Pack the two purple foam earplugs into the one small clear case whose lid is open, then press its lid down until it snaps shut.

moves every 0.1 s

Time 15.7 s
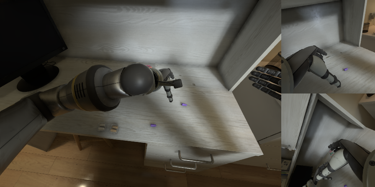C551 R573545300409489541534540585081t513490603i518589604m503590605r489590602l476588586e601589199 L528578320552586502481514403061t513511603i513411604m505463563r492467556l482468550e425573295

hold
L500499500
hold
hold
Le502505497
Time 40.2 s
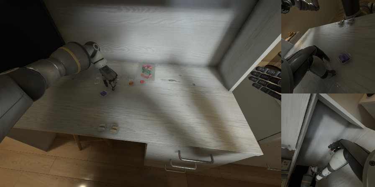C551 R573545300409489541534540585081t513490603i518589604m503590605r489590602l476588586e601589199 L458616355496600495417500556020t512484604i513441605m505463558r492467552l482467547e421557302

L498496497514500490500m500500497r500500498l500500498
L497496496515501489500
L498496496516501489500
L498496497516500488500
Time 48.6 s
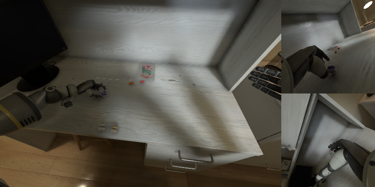C551 R574545300409489541534540585081t513490603i518589604m503590605r489590602l476588586e601589199 L449612344558580514449549430021t512484604i513437605m505464563r491466556l482467550e381567255

L495498494485500511500
L496501495486500510500
L496501497487500509500
L497502497489500508500
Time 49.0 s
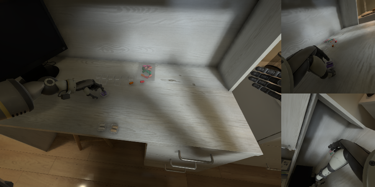C551 R573545300409489541534540585081t513490603i518589604m503590605r489590602l476588586e601589199 L447612341546589496443526422021t512484604i513437605m505464563r491466556l482467550e378556260

L498503498493500506500
L499504498496500503500
L500504499
L500505500
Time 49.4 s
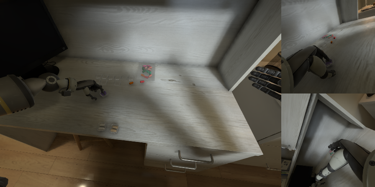C551 R574545300409489541534539585081t513490603i518589604m503590605r489590602l476588586e601589199 L446614340541591490442517420021t512484604i513437605m505464563r491466556l482467550e379554262

L500506500
L500505500
hold
L500502499
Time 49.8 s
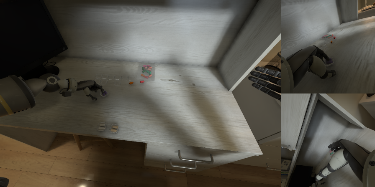C551 R574545300409489541534539585081t513490603i518589604m503590605r489590602l476588586e601590199 L446614341541591491442518420021t512484604i513437605m505464563r491466556l482467550e379555263

L500498499i499500501
L501493501
L502488503
L503488504
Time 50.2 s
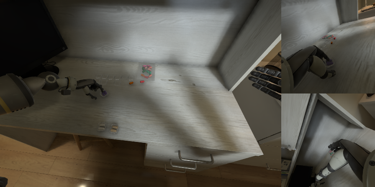C551 R574545300409489541534540585081t513490603i518589604m503590605r489590602l476588586e601589199 L447612340541591490442517420021t512484604i512437606m505464563r491466556l482467550e378554262

L502491503
L501496502
hold
hold
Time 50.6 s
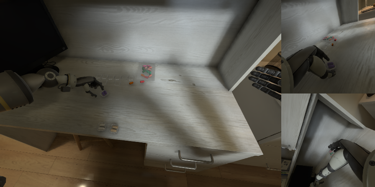C551 R573545300409489541534539585081t513490603i518589604m503590605r489590602l476588586e601589199 L447609342541591490442517420021t512484604i512437606m505464563r491466556l482467550e379553263

hold
L498491498t500503500i500498499
L494480495501500499500t500506500i500494499
L487469491504500497500t500509500i500491499
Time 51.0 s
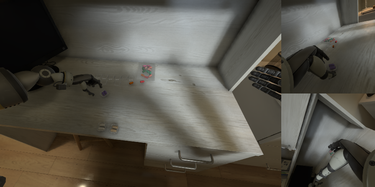C551 R573545300409489541534539585081t513490603i518589604m503590605r489590602l476588586e601589199 L446603340542590491442519421027t512488604i512433605m505464563r491466556l482467550e377551261

L482464487506500496500t500511500i500489500
L478464484507500495500t500511500i500489500
L478468484508500494500t500509500i500491500
L484478488506500495500i500495500
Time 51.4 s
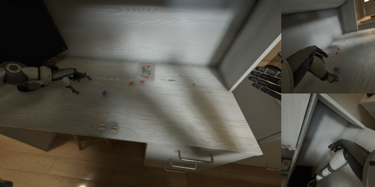C551 R574545300409489541534539585081t513490603i518589604m503590605r489590602l476588586e601589199 L438590335547588500444530423044t512499604i512421605m505464563r491466556l482467550e371539250

L490487493504500497500
L496495497
hold
L500500500
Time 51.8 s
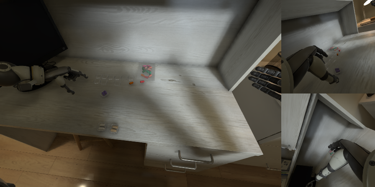C551 R573545300409489541534540585081t513490603i518589604m503590605r489590602l476588586e601589199 L435587333550587503445534424048t512502604i512419605m505464563r491466556l482467550e369535247

hold
hold
hold
hold
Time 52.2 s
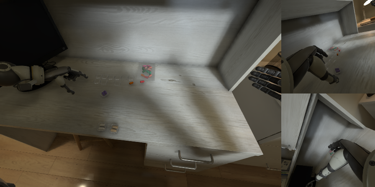C551 R573545300409489541534540585081t513490603i518589604m503590605r489590602l476588586e601589199 L435587333550587503445534424048t512502604i512419605m505464563r491466556l482467550e369535247

hold
hold
hold
hold
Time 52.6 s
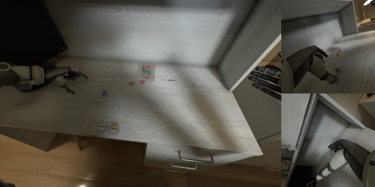C551 R573545300409489541534540585081t513490603i518589604m503590605r489590602l476588586e601589199 L435587333550587503445534424048t512502604i512419605m505464563r491466556l482467550e369535247

done
